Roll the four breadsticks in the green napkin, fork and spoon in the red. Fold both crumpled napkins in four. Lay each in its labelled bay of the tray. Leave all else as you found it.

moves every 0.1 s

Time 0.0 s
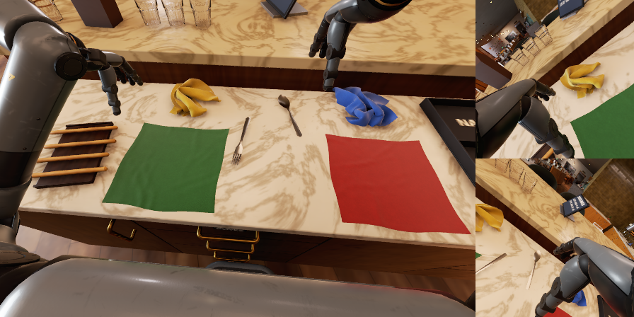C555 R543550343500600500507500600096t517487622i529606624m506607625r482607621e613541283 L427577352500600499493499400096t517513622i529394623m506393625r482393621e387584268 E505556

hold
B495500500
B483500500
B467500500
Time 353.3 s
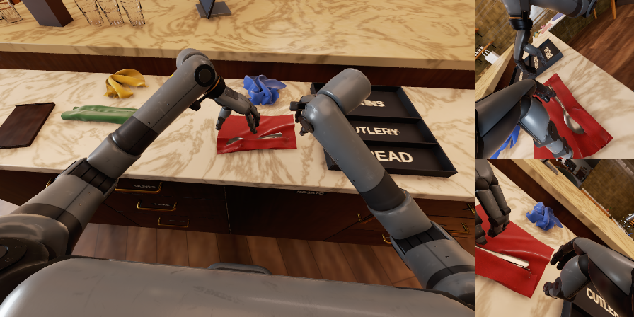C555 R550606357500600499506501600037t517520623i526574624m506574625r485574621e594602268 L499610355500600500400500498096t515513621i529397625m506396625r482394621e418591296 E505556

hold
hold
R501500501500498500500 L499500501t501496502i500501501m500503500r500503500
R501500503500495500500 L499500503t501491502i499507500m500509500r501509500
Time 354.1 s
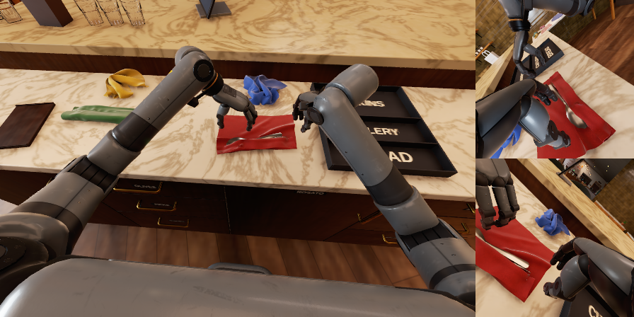C555 R550606361500600499484501599037t517520623i526574624m506574625r485574621e595600268 L497610358500600500400500499068t517496624i527413625m506410625r484410621e419590297 E505556

R499500509501484500500 L496500507500501500500t500488500i499511500m500512500r501511500
R499501509501484501500 L496500508t500488500i499511500m500512500r501511500
R499501509500484501500 L496500508500501500500t500489500i500505500m500510500r501511500
R499500510500483500500 L497500508t500497500i500505500m500505500r500505500
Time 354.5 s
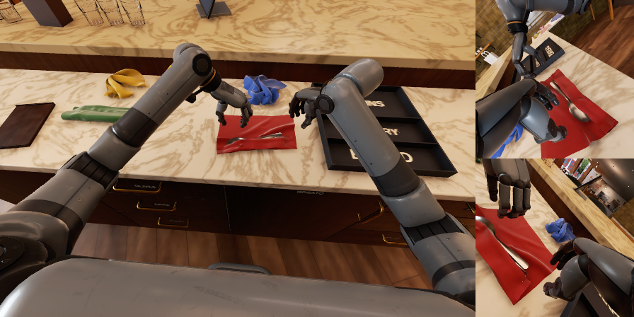C555 R549606365500600499460501592037t517520623i526574624m506574625r485574621e597597271 L496610362500600500400500501042t517482624i526424625m506425625r485424621e419588298 E505556

R499500510500483500500 L497500509t500498500m500503500r500504500
R499501510500484500500 L497500509500501500500t500501500
R499501509500484500500 L497500508t500493499i500505499m500503499
R498500510500484501500 L497499508t500499500i500501500m500501500
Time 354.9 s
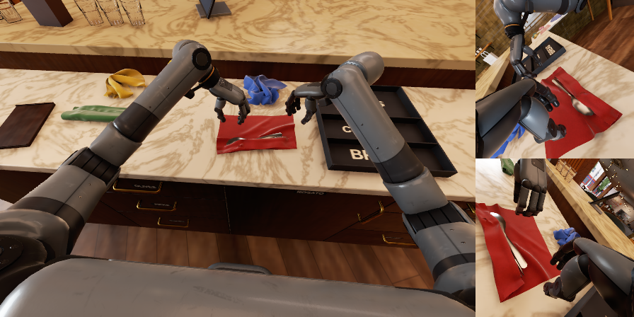C555 R549607369501600499441501581037t517520623i526574624m506574625r485574621e597593275 L494610365500600500400500502038t517481624i526427625m506427625r485426621e421587300 E505556

R498501510500484501500 L497499509t500499500i500499500
R498501509500484500500 L497500509t500501500m500499500
R498501510500484500500 L498500509500501500500
R498502510500484500500 L498501509
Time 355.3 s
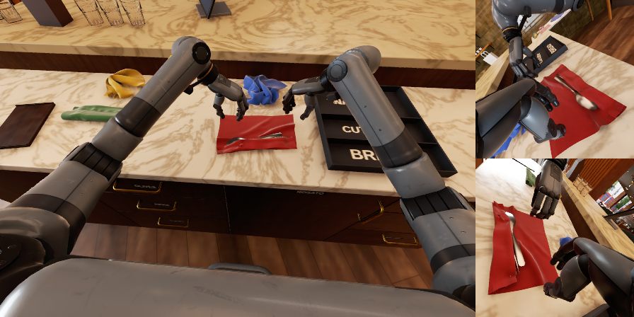C555 R548607374500600499421501561037t517520623i526574624m506574625r485574621e596589281 L493610369500600500400500503037t517480623i526426625m506426624r485426621e422585302 E505556

R498503510500484500500 L498502509
R497504510500483500500 L498503509
R496505510500483500500 L498503510
R496506510500484500500 L498505510500501500500
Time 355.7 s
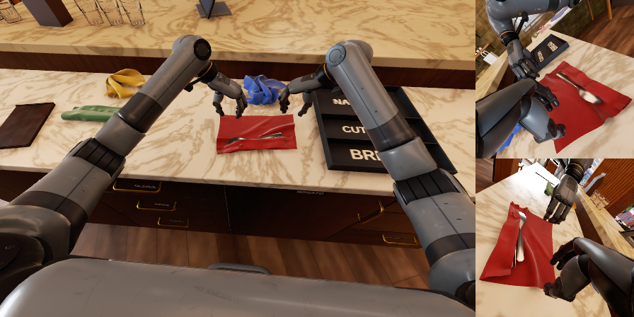C555 R547609377501600499409501542037t517520623i526574624m506574625r485574621e592584288 L492611373500600500400500503037t517480623i526426625m506426624r485426621e424584304 E505556

R496507510500484500500 L498505510
R496507510500484500500 L498505510
R496507511500484500500 L498506510
R496508511500484500500 L498507510
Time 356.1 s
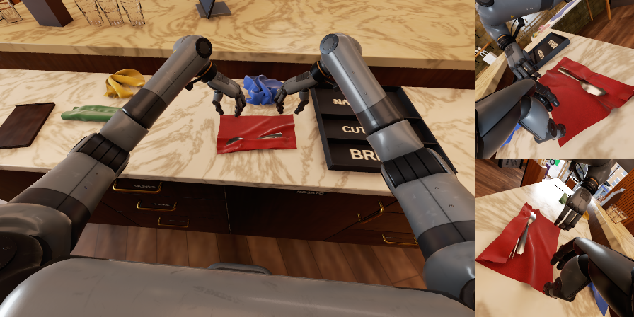C555 R545612382501600499402501519037t517520623i526574624m506574625r485574621e585579296 L491614377500600500400500504037t517480623i526426625m506426624r485426621e426582305 E505556

R495508510501485500500 L498506510
R495507509501486500500 L499506509
R497505507500489500500 L500505507
R498503504500493500500 L500503505501501500500
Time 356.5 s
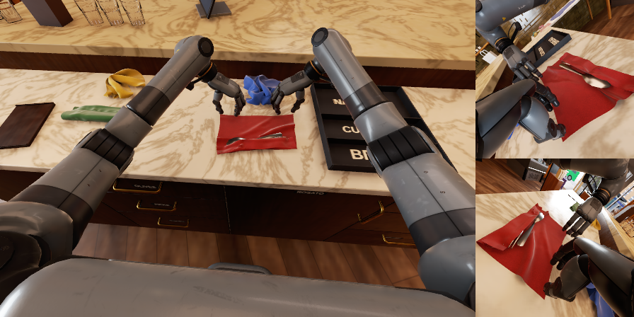C555 R543615386500600499400500497037t517520623i526574624m506574625r485574621e577572303 L491617382500600500400500504037t517480623i526426625m506426624r485426621e429580307 E505556

R499502502
hold
hold
hold
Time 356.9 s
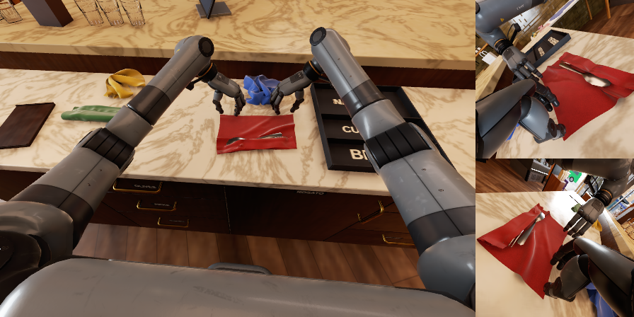C555 R543616386500600500400500496037t517520623i526574624m506574625r485574621e575571304 L491617382500600500400500504037t517480623i526426625m506426624r485426621e429580307 E505556

R500501499500499500500 L499501500
R499502498500498500500 L500503501
R498504498500497499500 L500505501
R498506497500497499500 L501507500500501501500
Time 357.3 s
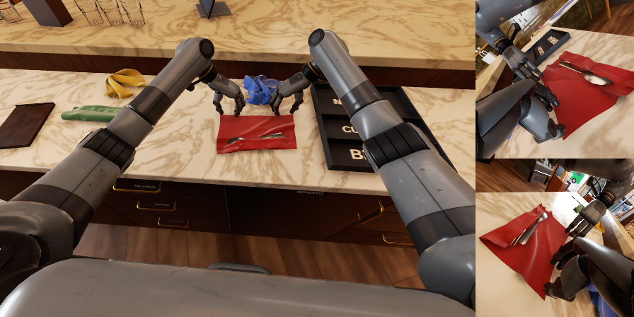C555 R542617386501600500400501493037t517520623i526574624m506574625r485574621e575571304 L491618382500600500400500505037t517480623i526426625m506426624r485426621e430580307 E505556

R499508498500497500500 L500508500
R500509499 L500508500
R500508499 L500508500
R500507499 L500508499
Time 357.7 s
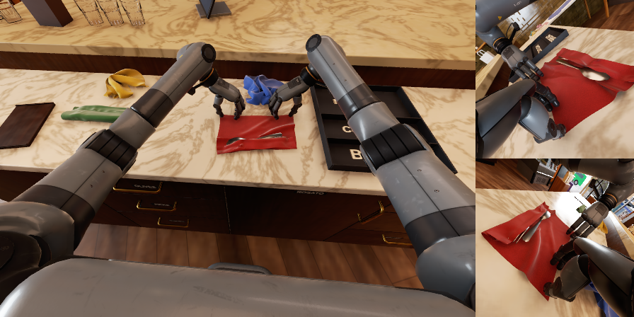C555 R542620385501600500400501491037t517520623i526573624m506573624r485574621e574571304 L491622382499600500400499505037t517480623i526426625m506426624r485426621e431581307 E505556

R500505500 L501505499
R500506500 L500505500
L500506501
R501506500i500501501
hold
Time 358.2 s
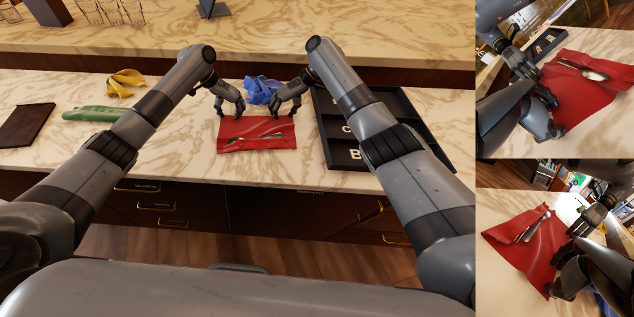C555 R542621386500600501400500491036t517520623i526572625m506573624r485574621e573571305 L491622383500600501400500505036t517480623i526428624m506426624r485426621e431581308 E505556

Rm500502501
Rt500502500i500498500m500498500r500498500 Lt500497500i500502500m500502500r500504500
R500506500t500504500i500495500m500496500r500495500 L500505501t500495500i500504500m500504500r501506500
R499506500t500504500m500495500 L501505501m500504500r501506500
R499506500t500504500i500496500m500496500r500496500 L502505501t500496500i500504500m500504500r501506499
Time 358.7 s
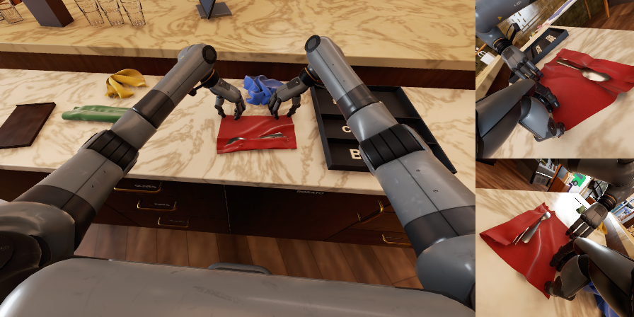C555 R541621386500600500400500491029t517523623i526569625m506569624r485570621e573572305 L492622383500600501400500505030t517476623i526430624m506430624r486432621e431581308 E505556

R499506500t500504500i500495500m500496500r500496500 L502505501t500496500i500504500m500504500r501506499
R499506501m500496500r500496500 L502505501i500504500m500504500r501506500
R499506501t500504500i500496500m500496500r500496500 L502505501t500496500i500504500m500504500
R499506501t500504500i500495500m500496500r500496500 L502505501t500496500i500504500m500504500r500505500
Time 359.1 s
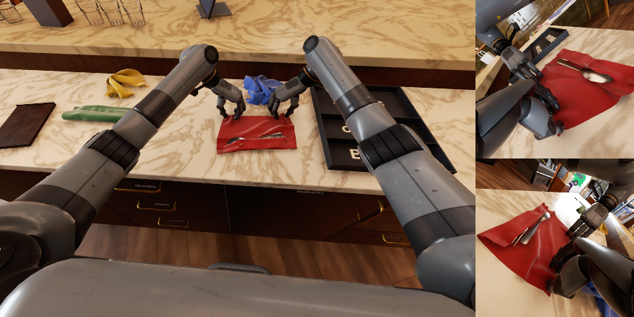C555 R540621386500600500400500491022t517526623i525565625m506565624r486566621e573572305 L493622383500600501400499505023t517474624i525434624m506434624r486438621e432581308 E505556

R499506501t500504500m500496500r500496500 L502505501t500496500i500504500m500504500r500506500
R499505501t500504500i500495500m500496500r500496500 L502505501t500495500i500504500m500504500
R499505501t500504500i500495500m500495500r500496500 L502505501t500495500i500504500m500504500r500505500
R498505501t500504500i500495500m500495500r500496500 L503505501t500494500i500504500m500505500r500506500
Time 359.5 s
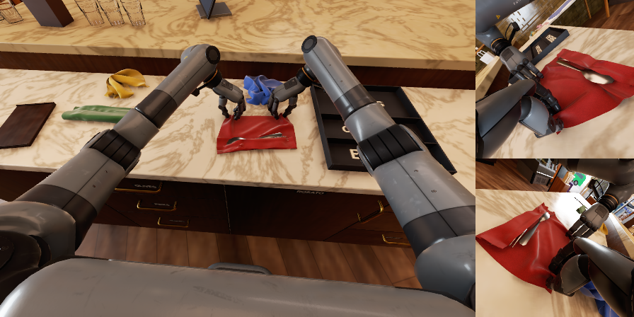C555 R539621385501600500400501491012t517531623i525559625m506559624r486560621e573572305 L494622383499600501400499505014t516470624i525438624m506440624r487445621e432581308 E505556

R498505501t500504500i500495500m500495500r500496500 L503505501t500494500i500504500m500505500r500506500
R499505501t500504500i500495500m500495500r500495500 L503505501t501493499i500504500m500505500r501506500
R499505501t500505500i500495500m500495500r500495500 L503506501t501492499i500504500m500505500
Rt500505500i500495500m500495500r500495500 Lt501492499i500505500m500505500
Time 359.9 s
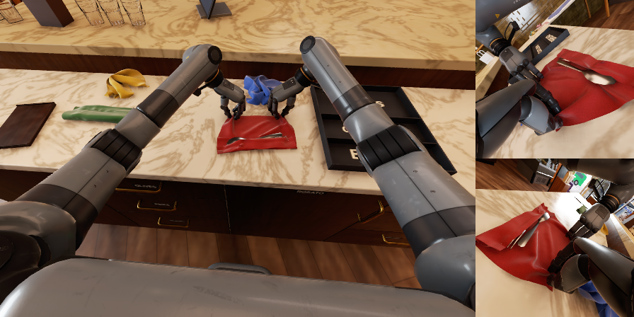C555 R538621385501600500400501491001t517536624i524554625m506553625r487554621e572572305 L495622383499600501400499505005t517466624i524443625m506446625r487452621e433581308 E505556

R501505501t500505500i500495500m500495500r500495500 Li500504500m500505500
Rt500506500i499494499m500495500r500495500 Lt500493500i500505500m500506500
Rt500507500r500495500 Lt500494500i500505500m500505500
Rt501508498m500497499 Lt500493500i500505500
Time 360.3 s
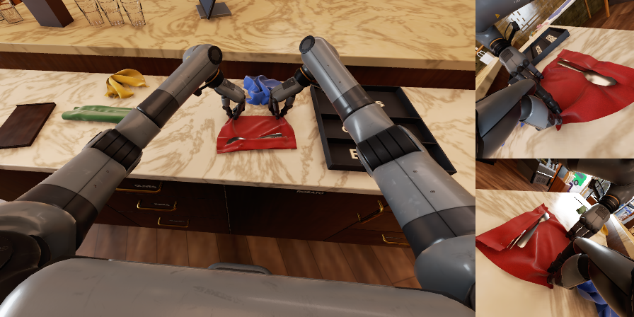C555 R538620385501600501400501490000t516537625i524552625m506551626r487549621e572572305 L495622383499600501400499505000t517461625i524447625m506450626r487452621e433581309 E505556

Rt502520493i499487495m500493497 L499506501t500493499i500503499m500503499
Rt504530487i498481492m500490495 Lt501484495i499509497m500506497
Rt505533485i498480491m500489495 Lt503472489i499516494m500509495
Lt504465484i498520492m500511494
Rt505532485
Rm500490494 L499506501
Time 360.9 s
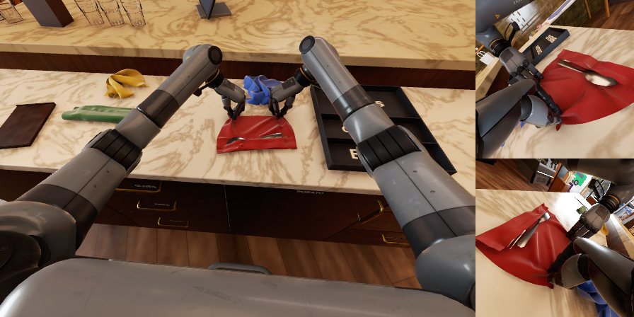C555 R537620385501600501400501490000t516538624i524551625m506550625r487547621e572573304 L495622383499600501400499505000t516460625i524449625m506450626r487452621e433581308 E505556

R502505501 L499505501
R502502500 L499503501
R502500500 L499500500
R502497500 L499497499
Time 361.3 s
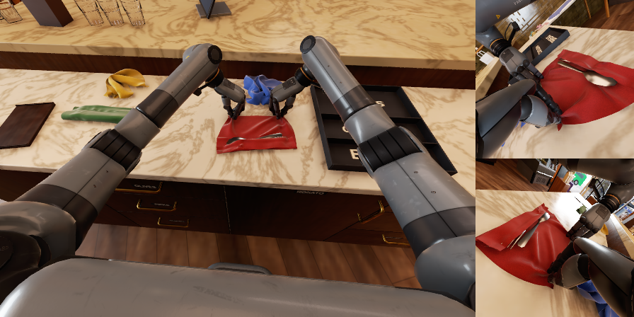C555 R538620385501600500400501491000t516539624i524551625m506550625r487547621e573573304 L495622382499600501400499505000t515459625i524449625m506450626r487452621e433581308 E505556

R501494499 L499495499
R500493498 L499493499
R500492499 L499492498
R500493499 L500493498
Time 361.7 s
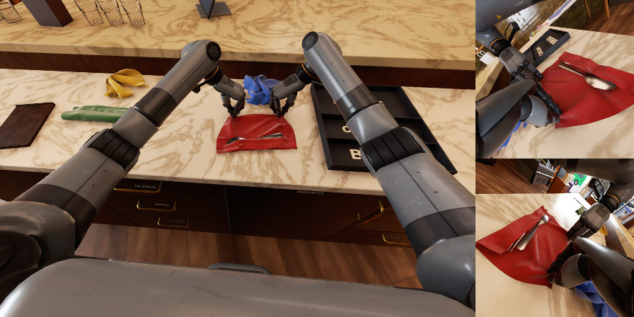C555 R538617384501600500400501491000t516539624i524551625m506550625r487547621e574573303 L495618381499600501400499505000t513456624i524448625m506451626r487452621e432581308 E505556

R500494499 L500495499
R500497499 L500497500
R500498500 L500498500
hold
hold
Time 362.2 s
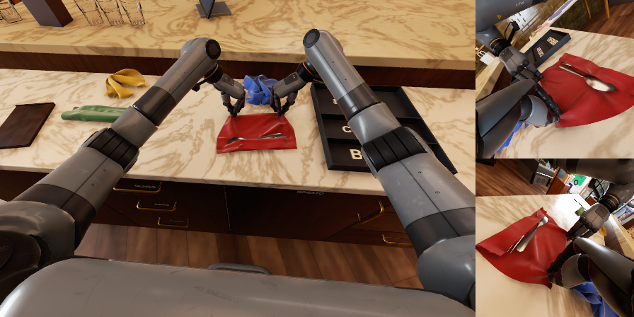C555 R538616384501600500400501491000t516539624i524551625m506550625r487547621e575573303 L495617381499600500400499505000t513456624i524448625m506450626r487452621e432581308 E505556

hold
hold
hold
hold
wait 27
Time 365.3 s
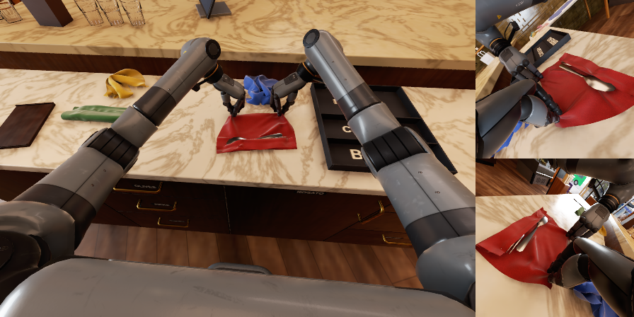C555 R538616384501600500400501491000t516539624i524551625m506550625r487547621e574573303 L495617381499600500400499505000t513456624i524449625m506449626r487452621e432581308 E505556

R500497499 L500497498
R500495497 L500495497
R500491495 L499492495
R499489494 L499490493
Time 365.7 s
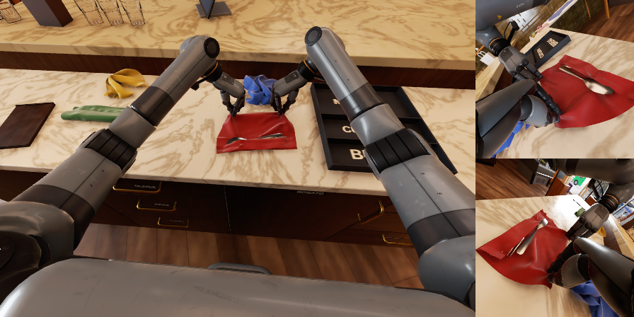C555 R538613383501600500400501491000t516539624i524551625m506550625r487547621e576573302 L495615379499600500400499505000t513456624i524449625m506449626r487452621e430581307 E505556

R499488492 L500488491
R500489491 L500488490
R500489490 L500489490
R499490489 L499490489
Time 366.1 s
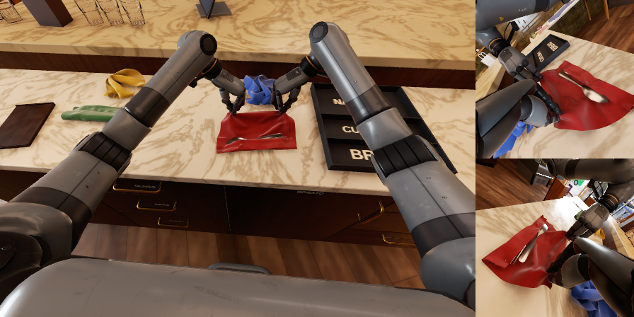C555 R538608379501600500400501491000t516539624i524551625m506550625r487547621e580575300 L495610375499600501400499505000t513456624i524449625m506449626r487452621e428581306 E505556

R500492489 L499491488
R500493488501500500500e513504492 L499492487501500500500
R499493486502501500500 L499492487502500500500
R499493485503501500500 L500493486502500499500
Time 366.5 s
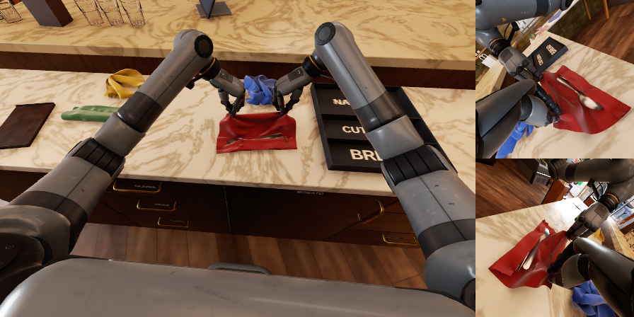C555 R537605373501600503400502492000t516539624i524551625m506550625r487547621e585578297 L494607370499600503400499505000t513456624i524449625m506449626r487452621e424583303 E505556

R499494485503501500500 L500493485503500499500
R499495485503501500500 L499495484504500500500
R499496484504501500500 L499496484504500500500
R499497484504501500500 L499497484504500500500
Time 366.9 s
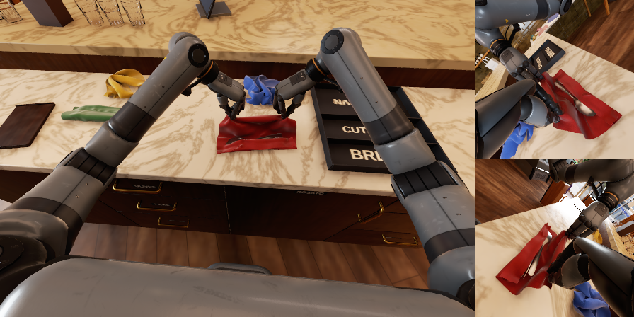C555 R537603367502600508400502493000t516539624i524551625m506550625r487547621e591582291 L494605364500600508400499505000t513456624i524449625m506449626r487452621e419587299 E505556

R499499484504502500500 L499499484504500500500
R499501485505502500500 L499501484505500499500
R499502484506501500500 L499502484506501499500
R499503484506502500500 L499503484506500500500
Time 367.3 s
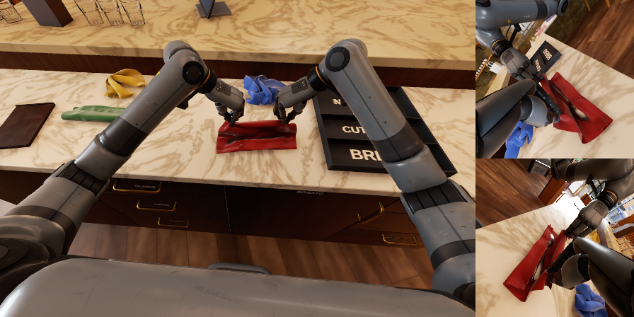C555 R537604360503599517400503496000t516539624i524551625m506550625r487547621e595587284 L494605357501599517400500505000t513456624i524449625m506449626r487452621e414590294 E505556

R499504484506502501500 L499504484506500500500
R500505484505502500500 L499505484505500500500
R500505485504501500500 L499506485504500500500
R499505486503501500500 L500506486503500500500
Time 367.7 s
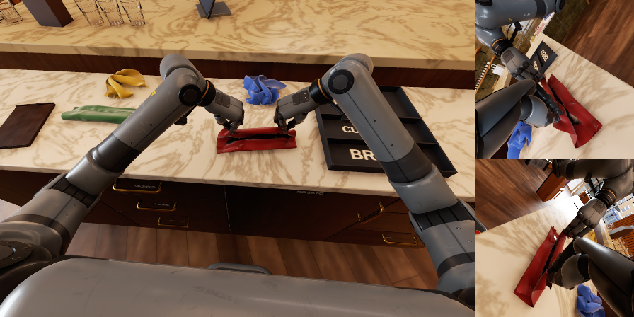C555 R537605355503597523400503499000t516539624i524551625m506550625r487547621e599591276 L494607351500597523400499505000t513456624i524449625m506449626r487452621e410593288 E505556

R499506486 L500506487
R499507487 L499507488
R499508488 L499508489
R499509488 L499509490
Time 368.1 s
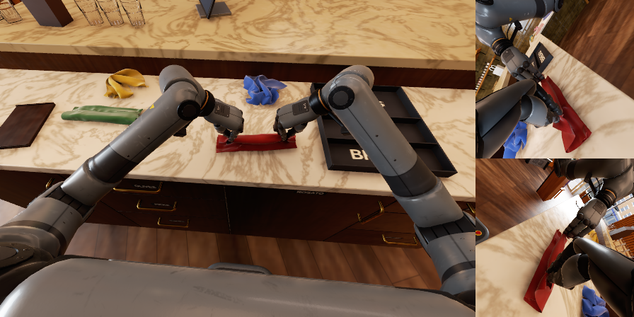C555 R536609348503597524400503499000t516539624i524551625m506550625r487547621e601593270 L493610345500597525400499505000t513456624i524449625m506449626r487452621e408596283 E505556

R500510489 L500510490
R500509490 L500509491
R500507493 L500508493
R499505495 L500506496
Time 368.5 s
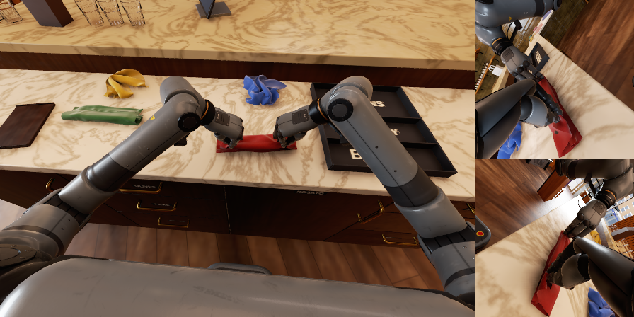C555 R536612345503597524400503499000t516539624i524551625m506550625r487547621e602595266 L493614342500597525400499505000t513456624i524449625m506449626r487452621e407597280 E505556

R500503498 L500503498
hold
hold
R500500500
